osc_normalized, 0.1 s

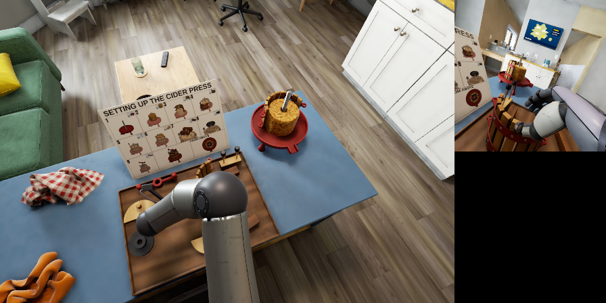R 487 -200 156, 53 -32 -78, -9 -94 33, 32, tips 12 17 104, 17 62 106, 3 61 106, -11 62 102. Base. Camera 203 -192 850, 46 -18 -87, -37 -93 0

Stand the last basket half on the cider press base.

[0.001, -0.001, -0.042, 0.000, 0.000, 0.000, 0.20, 0.000, 0.000, 0.000, 0.000, 0.000, 0.000, 0.000, 0.000, 0.000, 0.000, 0.000, 0.000, 0.000, 0.000, 0.000]
